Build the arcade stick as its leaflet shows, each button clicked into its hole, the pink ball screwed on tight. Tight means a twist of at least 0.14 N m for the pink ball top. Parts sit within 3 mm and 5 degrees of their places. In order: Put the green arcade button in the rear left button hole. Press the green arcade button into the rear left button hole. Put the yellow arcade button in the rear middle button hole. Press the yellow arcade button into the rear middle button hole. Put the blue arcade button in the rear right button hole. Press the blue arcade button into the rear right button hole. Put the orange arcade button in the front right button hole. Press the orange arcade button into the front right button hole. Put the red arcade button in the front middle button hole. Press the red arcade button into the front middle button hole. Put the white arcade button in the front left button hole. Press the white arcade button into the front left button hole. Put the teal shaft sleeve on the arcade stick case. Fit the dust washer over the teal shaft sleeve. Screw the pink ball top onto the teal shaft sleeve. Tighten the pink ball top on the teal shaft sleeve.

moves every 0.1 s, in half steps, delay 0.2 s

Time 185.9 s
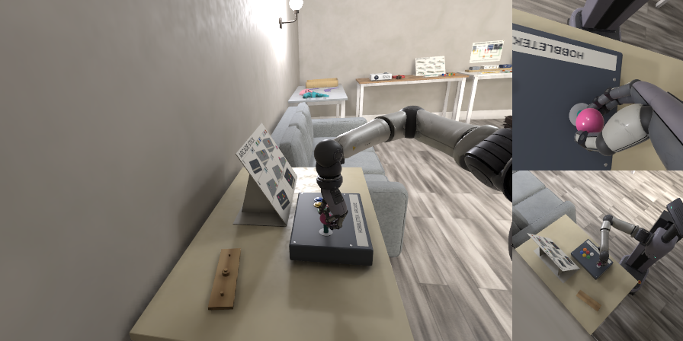C521 R540609431477584550535555424027t514518604i520557606m505558605r492536547e604551457

R487498499500654500500t501510498i499494498m500496499
R489498500500638500500t500504500i500498500m500498500
R490498501501612501500t500499500i500501500m500501500
R494498500501574501500t500498500i500502500m500502500
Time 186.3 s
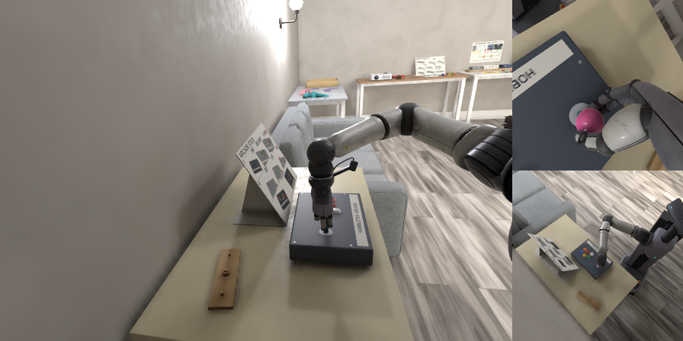C521 R539609431521584550468555422028t514517605i520558606m506558605r492536547e602549456

Rt500497500i500503500m500503500
Rt501496500i500504500m500504500
R499500499500506500500t500497500i500506500m500504500r500499504
Rt500499500
